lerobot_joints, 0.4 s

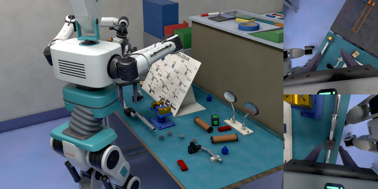R joints 100 17 -113 121 -91 69 43, 304 -38 76, -1 -1 -100, -86 51 0, 72. L joints 112 24 -106 84 -76 98 -28, 499 178 239, -3 25 -97, 99 12 0, 81. Torso joints 338. Base. Camera -1111 -1115 930, 75 52 -41, 55 -83 -5
{"right_j1.pos": 99.8, "right_j2.pos": 16.5, "right_j3.pos": -112.6, "right_j4.pos": 121.0, "right_j5.pos": -91.3, "right_j6.pos": 68.7, "right_j7.pos": 43.5, "right_grip.pos": 56, "left_j1.pos": 111.8, "left_j2.pos": 24.3, "left_j3.pos": -106.2, "left_j4.pos": 83.6, "left_j5.pos": -76.3, "left_j6.pos": 98.5, "left_j7.pos": -27.7, "left_grip.pos": 63, "t1.pos": 338.2, "forward.pos": 0.0, "left.pos": 0.0, "turn_left.pos": 0.0}

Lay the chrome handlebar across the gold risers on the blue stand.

{"right_j1.pos": 99.2, "right_j2.pos": 16.1, "right_j3.pos": -112.9, "right_j4.pos": 120.7, "right_j5.pos": -92.5, "right_j6.pos": 68.0, "right_j7.pos": 44.0, "right_grip.pos": 56, "left_j1.pos": 111.8, "left_j2.pos": 24.3, "left_j3.pos": -106.2, "left_j4.pos": 83.6, "left_j5.pos": -76.3, "left_j6.pos": 98.4, "left_j7.pos": -27.7, "left_grip.pos": 63, "t1.pos": 338.2, "forward.pos": 0.0, "left.pos": 0.0, "turn_left.pos": 0.0}
